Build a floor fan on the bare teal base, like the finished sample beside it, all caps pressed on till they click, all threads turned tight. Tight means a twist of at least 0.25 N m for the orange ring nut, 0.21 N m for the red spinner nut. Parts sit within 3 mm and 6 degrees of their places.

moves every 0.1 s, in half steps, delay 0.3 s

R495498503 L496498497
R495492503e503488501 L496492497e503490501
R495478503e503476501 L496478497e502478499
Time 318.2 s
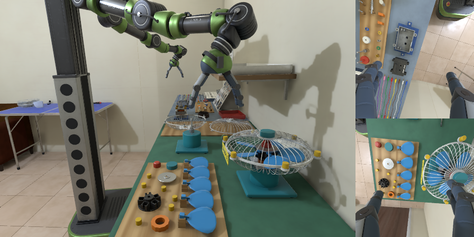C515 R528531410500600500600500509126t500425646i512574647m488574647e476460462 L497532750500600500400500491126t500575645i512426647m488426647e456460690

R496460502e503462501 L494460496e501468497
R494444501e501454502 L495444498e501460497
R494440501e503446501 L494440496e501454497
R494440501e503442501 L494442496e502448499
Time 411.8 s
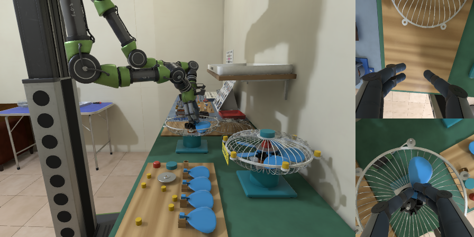C515 R520565489524596484453497412002t500489644i512506646m488511647e419504447 L522567578500600500492500400036t500527646i512474646m488474647e444494568

R499506507478500509500
R499504507479500508500
R498504505482502509500i500497499
R500504504486500507500
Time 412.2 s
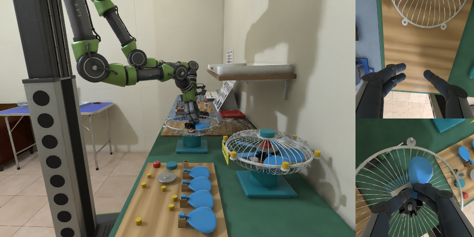C515 R520567490519593470453482414002t500489644i512506645m488511647e425503450 L523567578500600500492500400036t500527646i512474646m488474647e444494568

R501504502490500507500
Rt500506498m500490496
hold
Rt500506497i500498499m500489495
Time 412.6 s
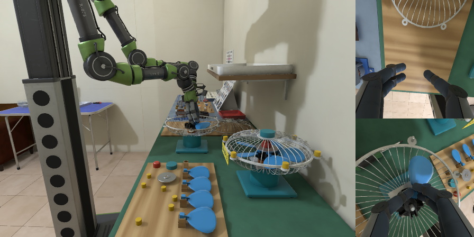C515 R520567491515591461454472416000t500490644i512504645m488511647e430502454 L523567578500600500492499400036t500527646i512474646m488474647e444494568

Rt500507497m500488495
Ri500498499m500487495
R497500499
R498500501500490500500
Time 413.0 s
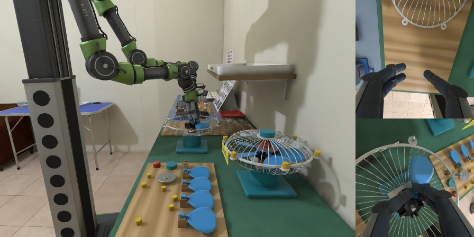C515 R520567491514591460454470416000t500491644i512502644m488511647e431502454 L522567578500600499492499400036t500527646i512474646m488474647e444494568

R499500503500476500500
R501500506500456500500
R503500510500440500500
R504500512500430500500
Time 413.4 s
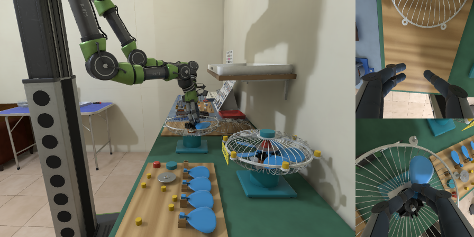C515 R521567491516591461459470414000t500491644i512502644m488511647e430502454 L523567578500600500492499400036t500527646i512474646m488474647e444494568

R503500514502424499500
R500500513503424501500
R498500514501424502500
R498500514500424500500
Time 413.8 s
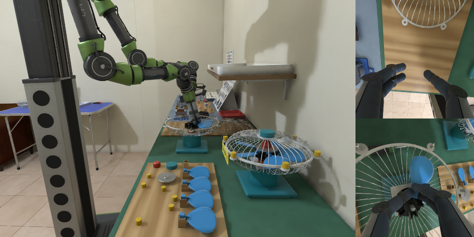C515 R522567493529591470494470405000t500491644i512502644m488512647e429502452 L522567578500600500492499400036t500527646i512474646m488474647e444494568

R496500513500424500500
R495500512500430500500
R494500510501438502500
R495500507500454500500
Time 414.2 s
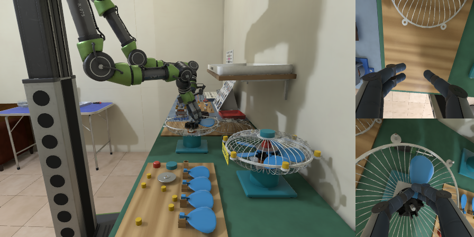C515 R522567496540591486538470412000t500491644i512502644m488512648e429503451 L522567578500600500492499400036t500527646i512474646m488474647e444494568

R496500504500472500500t500504499m500489496
R498500501500486500500t500501500m500496499
R499498498t500499500i500501500m500501500
R501494497t500498500i500503500m500502500
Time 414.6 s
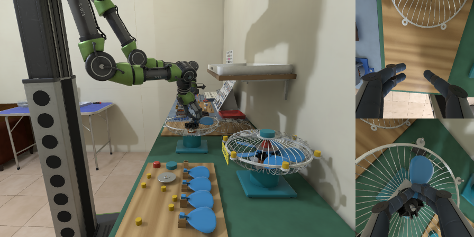C515 R522567498542591499562470428000t500491644i512502644m488512648e430502452 L523567578500600500492499400036t500527646i512474646m488474647e444494568

R501488497t500496500i500504500m500503499
R501470497
R500454496t500497500i500504501m500503500
R497440490500502500500t500497501i500509502m500503500
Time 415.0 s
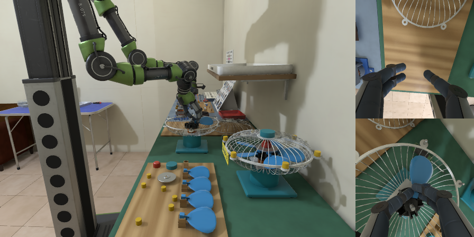C515 R522567498541591500564471429004t500489644i512504644m488514648e431502452 L522567578500600499492499400036t500527646i512474646m488474647e444494568

R496434479t500497501i500509502
R491438455501506502500t500497501i500508502m500501499
R486450429502508504500i500505501
R477468397503512505500t500498501
